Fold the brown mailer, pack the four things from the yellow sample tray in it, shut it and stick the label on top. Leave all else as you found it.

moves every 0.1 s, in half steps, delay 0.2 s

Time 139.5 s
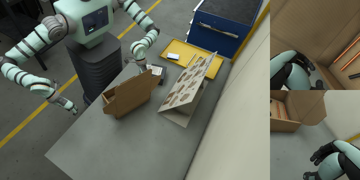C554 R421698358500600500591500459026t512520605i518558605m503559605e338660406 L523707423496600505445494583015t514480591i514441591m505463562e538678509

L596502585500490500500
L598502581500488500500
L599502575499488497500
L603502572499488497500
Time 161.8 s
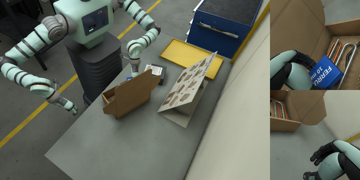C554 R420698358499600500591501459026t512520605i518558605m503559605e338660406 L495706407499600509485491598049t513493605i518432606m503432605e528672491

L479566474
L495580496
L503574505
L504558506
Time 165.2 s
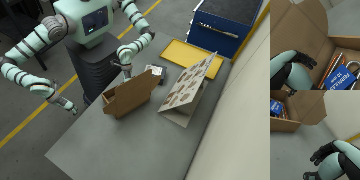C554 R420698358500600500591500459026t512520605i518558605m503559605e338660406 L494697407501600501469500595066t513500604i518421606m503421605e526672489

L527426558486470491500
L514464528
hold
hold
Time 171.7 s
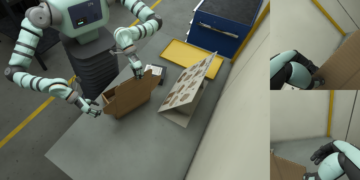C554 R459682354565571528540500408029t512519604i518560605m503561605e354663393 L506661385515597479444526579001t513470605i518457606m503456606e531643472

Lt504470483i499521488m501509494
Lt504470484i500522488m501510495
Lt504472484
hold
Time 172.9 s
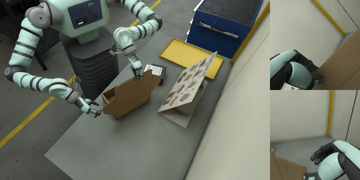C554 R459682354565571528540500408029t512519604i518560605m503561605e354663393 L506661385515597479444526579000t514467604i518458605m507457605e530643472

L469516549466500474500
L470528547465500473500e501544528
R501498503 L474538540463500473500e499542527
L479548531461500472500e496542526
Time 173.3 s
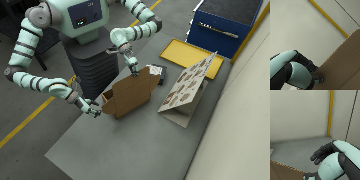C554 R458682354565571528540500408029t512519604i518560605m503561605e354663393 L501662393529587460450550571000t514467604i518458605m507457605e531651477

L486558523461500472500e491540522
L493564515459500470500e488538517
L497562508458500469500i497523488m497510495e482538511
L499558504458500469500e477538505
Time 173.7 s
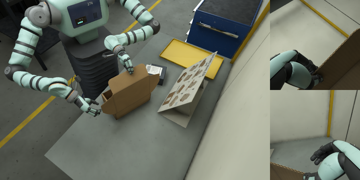C554 R458682354565571528540500408029t512519604i518560605m503561605e354663393 L496670399547558434466582547000t514466604i518457606m507456604e530660482

L502554501459502470500t504470483i497522488e470536501
L508550496459502470500e464534494
L515546486466500474500
L520538477475500481500t504470483m503512493
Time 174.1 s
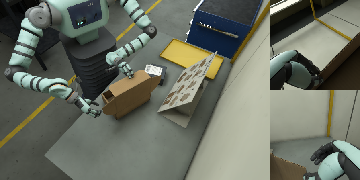C554 R458682354565571528540500408029t512519604i518560605m503561605e354663393 L497679399556525421485597520000t513467604i518457606m501455605e523667482

L516526482488500492500
hold
hold
Lt501471483m500512494
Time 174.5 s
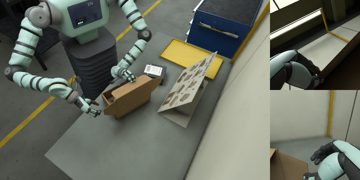C554 R459682354565571528540500408029t512519604i518560605m503561605e354663393 L500683395558503418498600502000t514467604i518456606m504454605e518671480

hold
Lt501477489i498518492m499509496
Lt500492497i499506498m497504498
Lt501500500i500499500m498500500
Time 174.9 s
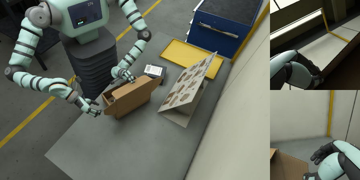C554 R458682354565571528540500408029t512519604i518560605m503561605e354663393 L499683395558503418498600502000t514467604i518456606m508454605e518671480

L504506501504500501500t501501500i501499500m499499500
Lt501502500i501499500m500498500
Li500499499m500498499
Lt500506500i500495499m500495499
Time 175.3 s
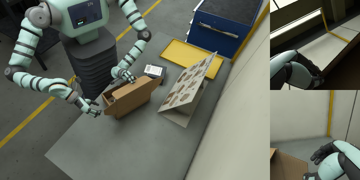C554 R459682354565571528540500408029t512519604i518560605m503561605e354663393 L499684395558504418498600503004t514469604i518452607m505452606e518671480

Lt499511500i500487498m500488499
Lt499512500i500485497m499485499
Li499487497m499487499
Lt499504500i498492497m498491499
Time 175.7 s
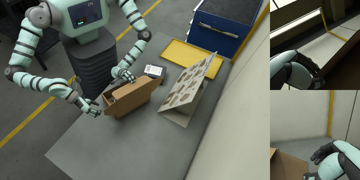C554 R458682354565571528540500408029t512519604i518560605m503561605e354663393 L499684395558505418497600504020t514476604i519443606m505443605e518671480

hold
Li499500500m498499500
Li500503501m499502500
Li500505501m500504500
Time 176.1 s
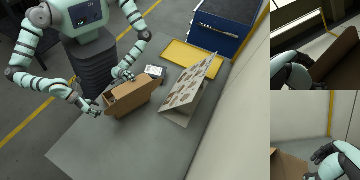C554 R458682354565571528540500408029t512519604i518560605m503561605e354663393 L499685395558505418497600504038t513482604i517432603m503431604e518671480

Li500507501m500505500
L501498503i500507501m500506500
Li501507501m500506500
Li501507501m501505501
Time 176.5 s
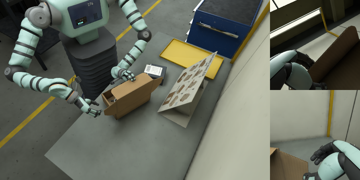C554 R458682354565571528540500408029t512519604i518560605m503561605e354663393 L499684395558505418497600504034t513482604i517435604m502435604e518671480

Lm501505501
Li500505500
hold
L501496504502502501500i500504500
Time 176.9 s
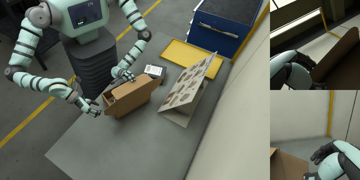C554 R459682354565571528540500408029t512519604i518560605m503561605e354663393 L499684395558505418497600504030t513482604i518440605m503439606e518671480

L496486524507504504500i500503500
L492476544512508508500
L491472554516510509500m500500499
L491470554516510509500m500499499e544474525
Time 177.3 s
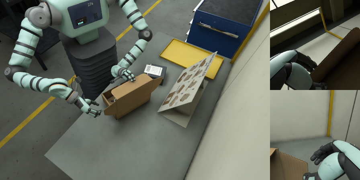C554 R458682354565571529540500408029t512519604i518560605m503561605e354663393 L499683398556509417495600508028t513482604i518441606m503440606e523669484

L491470554513508511500i499501500m500498500e539472523
L493472553515508511500m500499500e537474529
L508476551517510518500i500500499e541470541
L532484551518510527500i500499499e549462554
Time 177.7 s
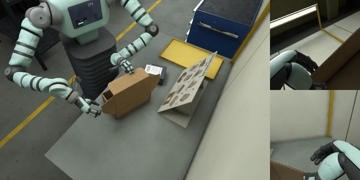C554 R459682354565571528540500408029t512519604i518560605m503561605e354663393 L496677411547526416487597523029t513481604i517442606m503439605e533663490

Re505508504 L562492548519510538500i500498500e561444571
L588498546522510549500i500498500
L603504547523508556500e556418616
L608506544525508559500i500499500e539420631
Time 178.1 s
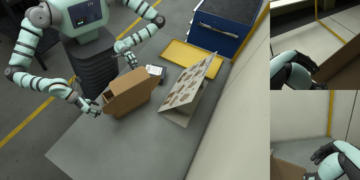C554 R458682354565571529540500408029t512519604i518560605m503561605e354664394 L505676419532547418468587537029t513482604i517441605m503439605e545650506

L601508531524508561500e525412614
L592510516524510561500e513412582
L580510489526510561500e506428540
L568512461528510562500
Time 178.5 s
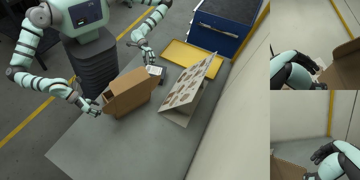C554 R459682354565571528540500408029t512519604i518560605m503561605e354664393 L529679427496570429435552556030t513482604i517439605m503439605e551632529

L557512441529510564500
L547510434526510561500
L528500454513506536500
L509494486
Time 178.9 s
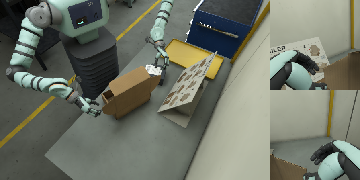C554 R459682354565571528540500408029t512519604i518560605m503561605e354664393 L542683416456572446426505567030t513482604i517439605m503439605e553621521

L499496504502500501500
hold
hold
hold
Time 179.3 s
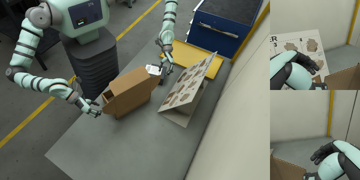C554 R459682354565571528540500408029t512519604i518560605m503561605e354664394 L543683415452570448427500568030t513482604i517439605m503439605e552618518

hold
L498500499
L496500499
hold
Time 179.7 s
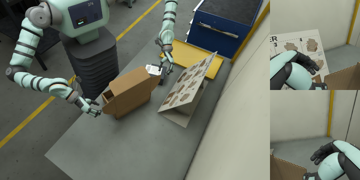C554 R459682354565571528540500408029t512519604i518560605m503561605e354664393 L543683414452571448427500568030t513482604i517439605m503439605e552618518

hold
hold
hold
R508512507500502500500t500504500i500497500m500496500 L493508489t500497500i500504500m500504500
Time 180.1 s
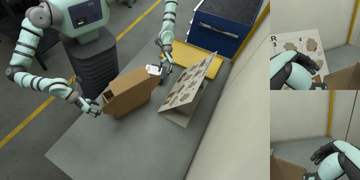C554 R459682354565571528540500408029t512519604i518560605m503561605e354664394 L543683414452571448427500568030t513482604i517439605m503439605e552618518

R516524514i500496500m500495500 L486518479t500496500i500505500m500505500
R517526512500502500500i500496500 L484520478t500496500
R518520510t501507499i500497500m500499500 L484518484t500493499i500504499
R518518510t500501500i500499500m500499500 L485516489t500499500i500501500
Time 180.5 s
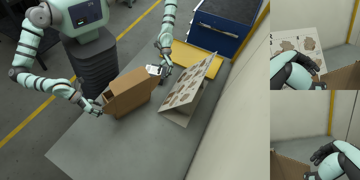C554 R462687356565571528539501408022t512522605i518557605m503556605e356667395 L540687410452571448427500568022t513478604i517444605m503444605e552622514

R515514511t501506498i500497499m500498499 L487514489t500495499i500504499m500502499
R508508507t500498500i500500501m500499500 L491508495t501488496i500509497m500505498
Ri500500501 Lt500499500i500501500m500501500
Ri500501501 Lt500504501i500496501m500499501
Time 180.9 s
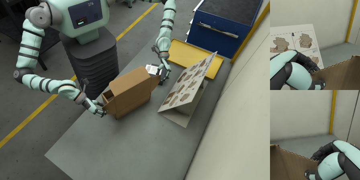C554 R465690357565571528539500408016t513526603i518555605m503555605e359670396 L538690408452571448427500568013t513473603i517448604m503446604e552626511

Lt499509502
Lt500505502m500498501
hold
R497496501
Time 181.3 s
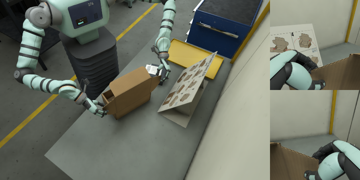C554 R465690357565571528539500408020t513523604i518555606m503555605e359670396 L538690408452571448427500568020t513477605i517444605m503445605e552626511

R496496501 L499496504500502500500
hold
L499496502
hold
hold
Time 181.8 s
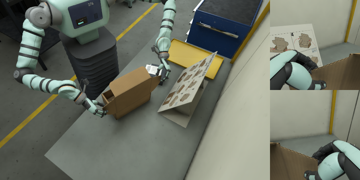C554 R465690357565571528539500408020t513523604i518555606m503555605e359670396 L538690408451571449427500569020t513477605i517444605m503444605e552626512

Rt500504500i500493499m500495500 Lt500492500i500504501m500505500
hold
Rm500495500 Li500505500m500506500
Rt500503500i500495500m500495500 Lt500493499i500508499m500506499
Rt500503500m500495500 Lt500493499i500507499m500506499
Rt500503500i500496500m500495500 Lt500495500i500506500m500505500
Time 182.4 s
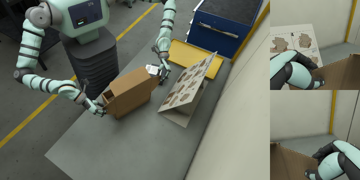C554 R465690357565571528539500408010t513527604i518549605m503550605e359670396 L538690408451571449427500569008t513470605i517448606m503450606e552626512

Rt500503500i500495500m500495500 Lt500500499i500505500m500499500
Rt500503500i500495500m500495500 Lt500497499i500502500m500501500
Rt500504501m500500499 Lt501485494i500507496m500505497
Rt500501500i500499499m500499499 Lt503473487i499514492m501509495
